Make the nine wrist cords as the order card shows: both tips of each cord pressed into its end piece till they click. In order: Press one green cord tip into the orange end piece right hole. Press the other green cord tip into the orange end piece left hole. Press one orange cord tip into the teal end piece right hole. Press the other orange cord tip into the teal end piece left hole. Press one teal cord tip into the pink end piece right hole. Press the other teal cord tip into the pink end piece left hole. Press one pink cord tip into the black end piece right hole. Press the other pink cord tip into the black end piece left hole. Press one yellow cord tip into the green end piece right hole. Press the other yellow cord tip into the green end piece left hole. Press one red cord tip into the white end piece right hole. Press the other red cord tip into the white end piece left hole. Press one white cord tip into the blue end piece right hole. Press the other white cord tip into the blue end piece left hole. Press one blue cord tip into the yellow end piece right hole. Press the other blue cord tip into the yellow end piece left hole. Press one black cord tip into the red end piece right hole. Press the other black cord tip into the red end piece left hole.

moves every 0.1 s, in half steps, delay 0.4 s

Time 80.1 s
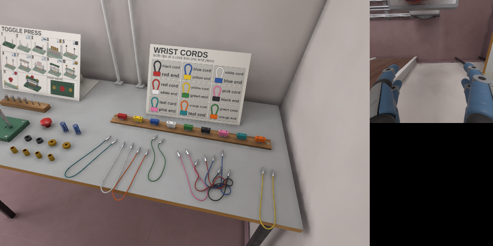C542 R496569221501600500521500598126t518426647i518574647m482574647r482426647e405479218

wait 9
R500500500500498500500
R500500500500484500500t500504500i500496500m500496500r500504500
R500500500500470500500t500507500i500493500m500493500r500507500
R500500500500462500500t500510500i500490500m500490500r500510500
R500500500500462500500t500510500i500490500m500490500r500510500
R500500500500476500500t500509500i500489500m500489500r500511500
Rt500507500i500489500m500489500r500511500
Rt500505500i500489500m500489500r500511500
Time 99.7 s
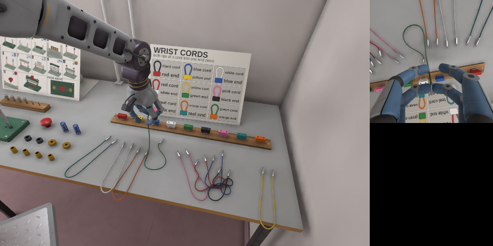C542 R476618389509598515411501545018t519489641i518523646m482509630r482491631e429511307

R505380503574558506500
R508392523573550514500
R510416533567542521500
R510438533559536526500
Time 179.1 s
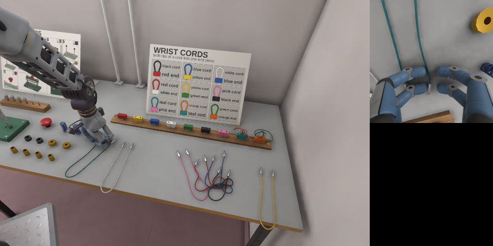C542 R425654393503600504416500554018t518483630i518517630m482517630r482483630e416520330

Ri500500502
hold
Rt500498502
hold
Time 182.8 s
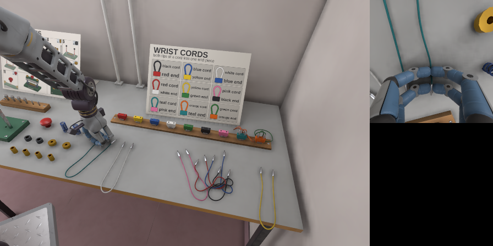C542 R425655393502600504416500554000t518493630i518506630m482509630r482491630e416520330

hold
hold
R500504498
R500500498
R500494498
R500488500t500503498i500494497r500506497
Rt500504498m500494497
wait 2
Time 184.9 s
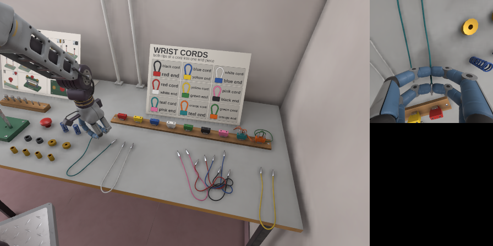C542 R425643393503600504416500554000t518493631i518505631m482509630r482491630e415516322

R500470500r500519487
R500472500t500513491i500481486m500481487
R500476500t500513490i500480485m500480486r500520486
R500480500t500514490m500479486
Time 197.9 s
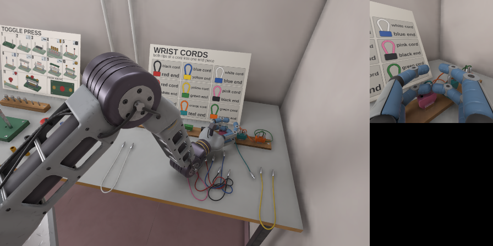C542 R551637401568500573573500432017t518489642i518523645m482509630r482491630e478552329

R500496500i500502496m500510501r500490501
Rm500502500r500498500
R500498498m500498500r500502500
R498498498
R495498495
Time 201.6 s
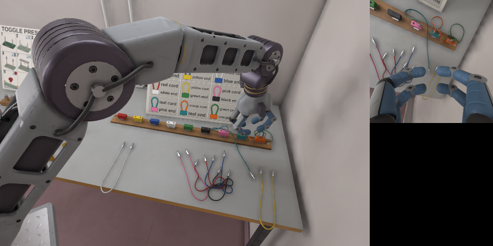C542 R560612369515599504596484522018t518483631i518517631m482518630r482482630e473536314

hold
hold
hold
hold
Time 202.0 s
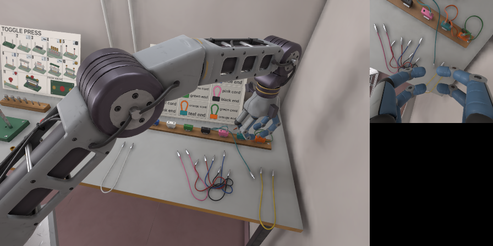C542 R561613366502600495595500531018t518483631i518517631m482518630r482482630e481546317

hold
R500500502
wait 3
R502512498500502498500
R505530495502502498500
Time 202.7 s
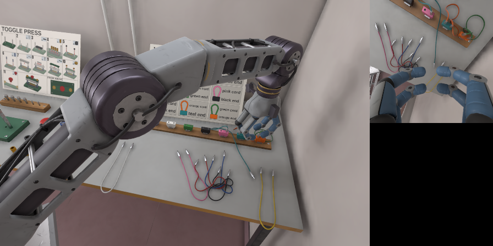C542 R561613366501600495595501531018t518483631i518517631m482518630r482482630e481547318

R509560490504504497500
R512584486503506495500
R513598483503508495500
R514600485501508496500
R512600486500506500500
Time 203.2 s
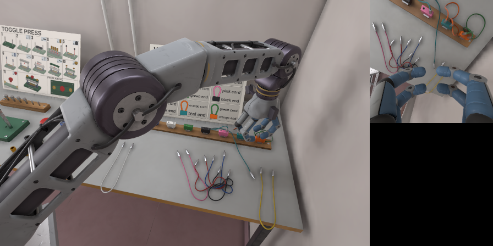C542 R561616365502600495595500530018t518483631i518517631m482518630r482482630e481547318

R509598490498504502500
R507574493499502504500
R504550497
R502532500498500502500
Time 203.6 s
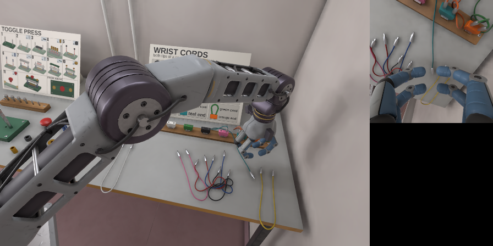C542 R564634363504600497597497526018t518483631i518517631m482518630r482482630e484549317

R500528502
R498520502
R498510500
R493506497
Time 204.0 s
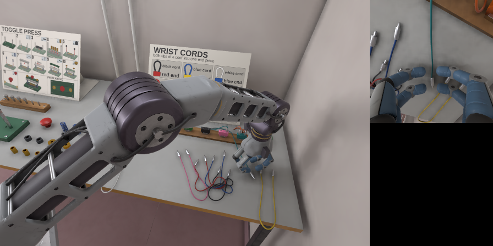C542 R566650361502600496597499524018t518483631i518517631m482518630r482482630e488556318

R487504496
R483504495500500500500
R481504495m500499500
R481504495i500501500
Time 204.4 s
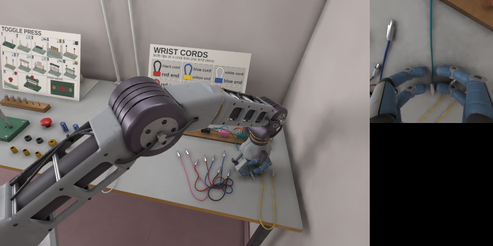C542 R566654361501600495597500524018t518483631i518517631m482518630r482482630e489558319

R483504497
R489504498
Rt501499501
R504502501t501498501i500500501
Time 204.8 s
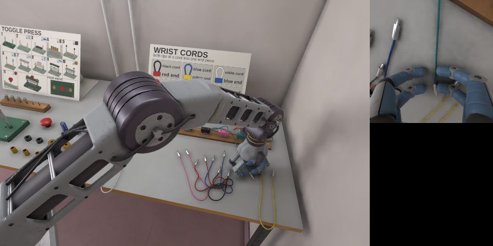C542 R563654360502600495597499524017t518483630i518517630m482518630r482482630e487555318

R509502503
R508506501
R504508499
R502508500
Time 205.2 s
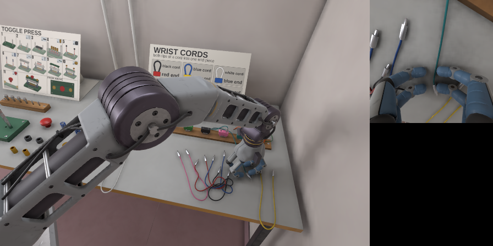C542 R561654360502600495597499524018t518484630i518518630m482517630r482482630e486553318

hold
Ri500502502
hold
Rt500501501
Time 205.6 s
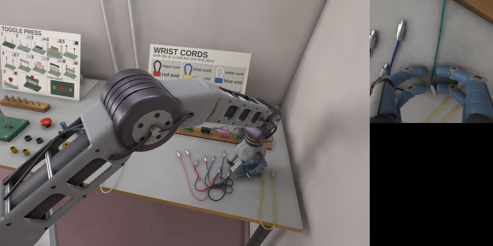C542 R562654360501600495597500524018t519482630i518516630m482517630r482482630e487554318

Rt499503501i500498501m500497500r500503500
Rt499505501i500496501m500495500r500505500
hold
Rt500503501i500496501m500495500r500505500
Rt500502501i500496501m500495500r500505500
Rt500502501i500496501m500495500r500505500
Rt500503501i500496501m500495500r500505500
Rt500503501i500496501m500501500r500499500
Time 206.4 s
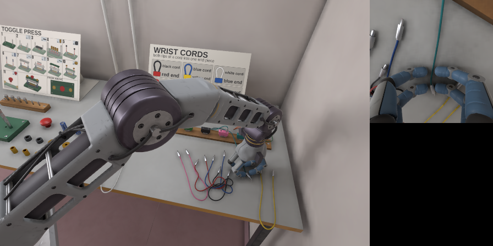C542 R562654360502600495597500524011t518486630i518513630m482513630r482486630e487555318

Rt500503501i500496501m500501500r500499500
Rt500504501i500496501
Ri500496501
Rt500504501i500495501
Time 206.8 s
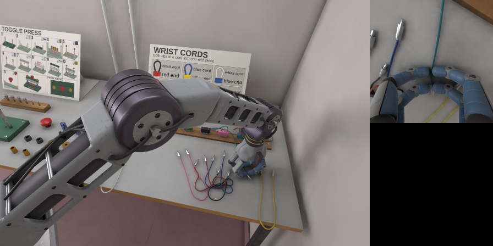C542 R562654360502600495597500524004t518489630i518509630m482509631r482490631e487555318

Rt500502500i500497500
Rt500502498i500496498m500496498r500504498
Rt500504496i500493495m500492496r500507496
Rt500504497r500507496
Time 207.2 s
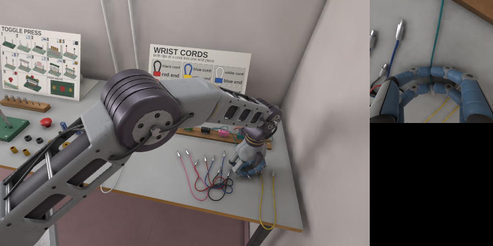C542 R562654360502600495597499524000t518492631i518506631m482510631r482489631e487554318

R500506500m500494497r500506497
R500500500m500494497
R500494500
R500490500
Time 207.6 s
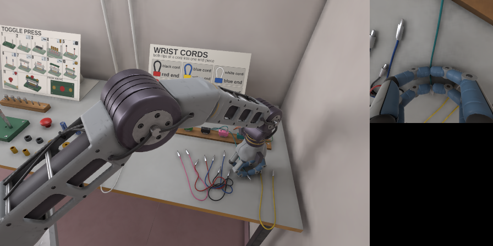C542 R562654360502600496597499524000t518492630i518505630m482509630r482490630e487554318

R500488500
hold
hold
hold
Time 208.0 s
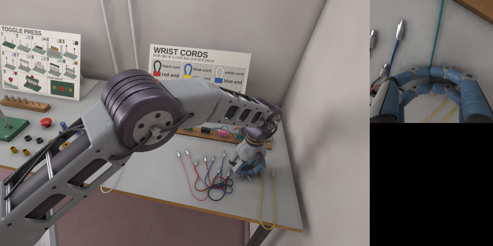C542 R562654360501600495597500524000t518492630i518505630m482509630r482490630e487554318

R500490500t500506496i500490494m500491495r500509495
R500482500t500509494i500486491m500487492r500513492
R500474500t500510494m500486492r500514492
R500472500i500485490m500485491r500515491
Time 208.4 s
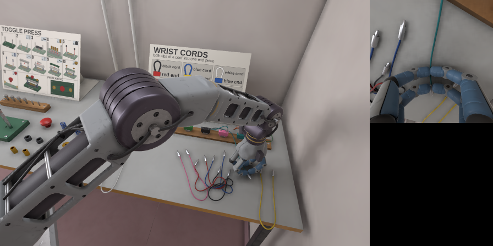C542 R562653360502600495597500524000t518492630i518505630m482509630r482490630e487554318

R500468500t500511493m500485490r500516490
R500466500i500483488m500484489
R500466500t500512492m500483489r500517489
R500466500i500482487m500482488r500518488
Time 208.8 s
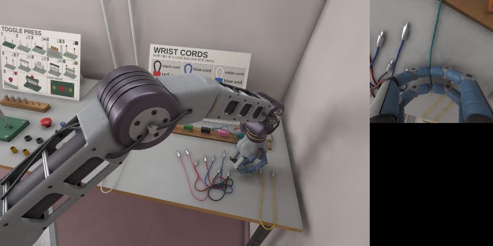C542 R562649360501600495597500524000t518493631i518505630m482509630r482490630e486553318

R500466500t500513491i500481486r500519487
R500466500i500480486m500481487r500520487
R500466500t500513490i500480485m500480486r500520486
R500468500t500514489i500479484m500479485r500521485
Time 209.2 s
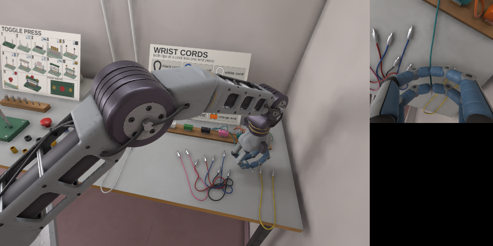C542 R562642360502600495597500524000t518493631i518505631m482509630r482490630e485550317

R500470500i500478484r500522485
R500472500t500515489i500478483m500478484r500522484
R500476500t500516488i500477482m500477483r500523483
R500480500i500477481
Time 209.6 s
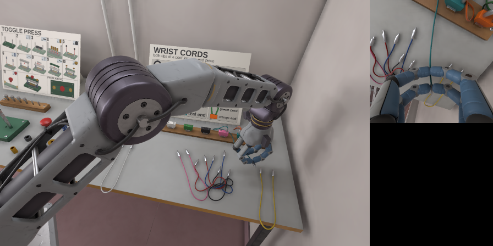C542 R562635360502600495597500524000t518493631i518505631m482509630r482490630e483548316

R500484500t500517487i500476481m500476482r500524482
R500488500i500475480m500475481r500525481
R500494500t500517486i500475479m500474480
Rt500518486i500474478r500526480
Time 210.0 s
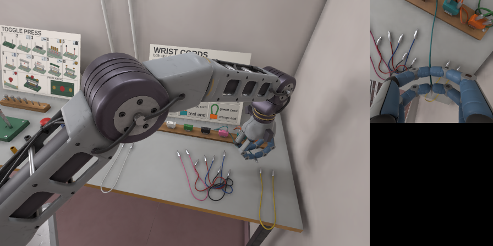C542 R562630360502600495597500524000t518493631i518505631m482509630r482490630e482546316

Rt500518485i500474477m500473479r500527479
Rt500519485i500473477m500473478r500528478
Rt500519484i500472476m500472477r500528477
Ri500472475m500472476r500529476
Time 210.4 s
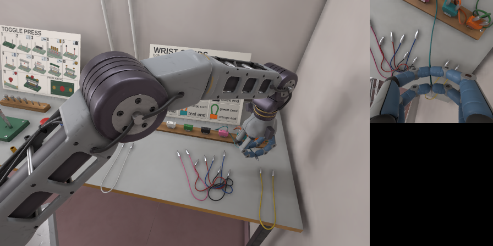C542 R562628360502600495597500524000t518493631i518505631m482509631r482490631e482546315

Rt500518497i500489499m500471476
Rt500501509i500509507
Rt500496508i500509507
Rt500492505i500510506
Ri500508505
Ri500507505
Ri500506504
Ri500506504
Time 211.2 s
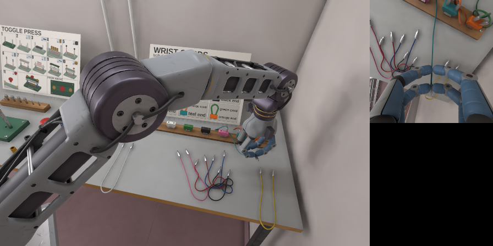C542 R562628360501600495597500524002t518493639i518512638m482509631r482490631e482546315

hold
hold
hold
hold
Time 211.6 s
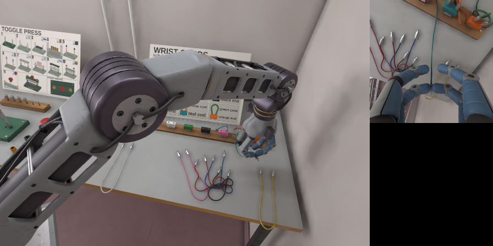C542 R562628360501600495597500524016t518489641i518521644m482509631r482490631e482546315

R500486500505504493500
R498466500511510484500
R493432507523520468500
R487414518533526456500
R480404538541526452500
R477414555547522453500
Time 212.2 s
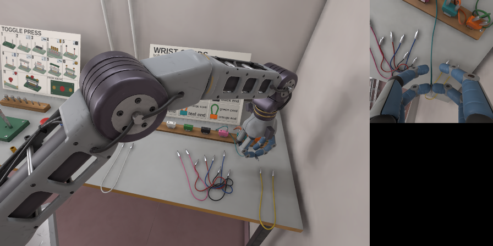C542 R562627360503600496597498523019t518489641i518524646m482509631r482490631e481545315

R473420568551520457500
R472424572554518460500
R472432576561520467500
R477434579566520472500
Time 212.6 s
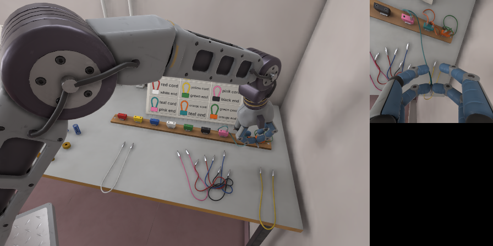C542 R560611365530595514595469504019t518489641i518524646m482509631r482490631e465527307

R478438585560506469500
R483446590551494465500
R492460597558496472500
R501480599570500484500
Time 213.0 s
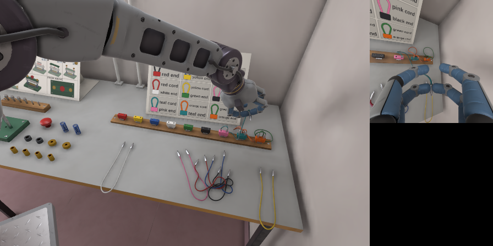C542 R556595380557572539582449476019t518489641i518524646m482509631r482490631e450516302

R506522592570500494500
R505560574563498499500
R502594546557496502500
R495610519554494505500
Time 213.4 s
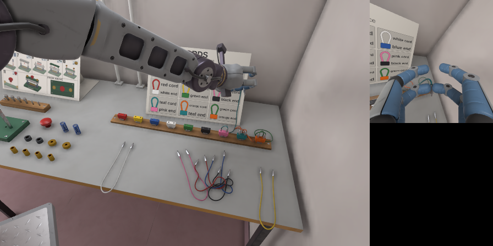C542 R553583398569539561571448453019t518489641i518524646m482509631r482491631e447515304

R490618500548494506500
R486618490540496507500
R482612477524498510500
R480602467510500512500
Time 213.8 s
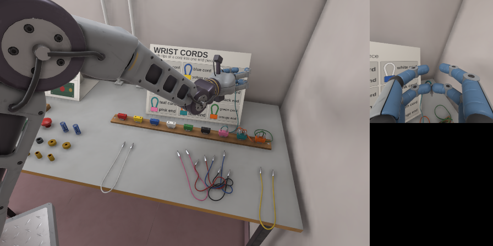C542 R553591413569507572571473435019t518489641i518524646m482509631r482491631e457526317

R479580459500502512500
R481562463494502511500
R485536470493502507500
R493524481495502505500
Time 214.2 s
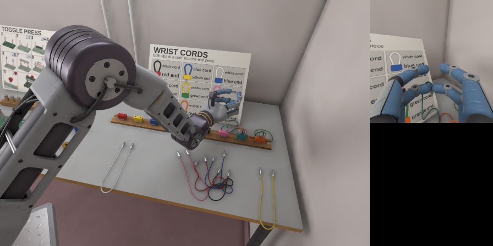C542 R550613412567492574574495433019t518489641i518524646m482509631r482491630e469542327

R496512490
R499504496498500502500
hold
hold
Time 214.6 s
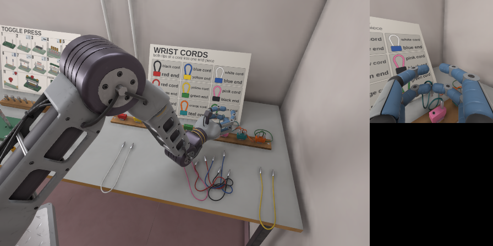C542 R546626404568498573573500432019t518489641i518524646m482509631r482491631e471544328

hold
hold
hold
R498512498
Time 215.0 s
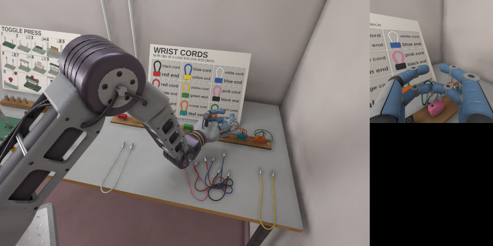C542 R546628403568500573573500432019t518489641i518524646m482509631r482491631e471544328

R497524494
R497528494
R500522498
R500518500
R500516500
R500516500
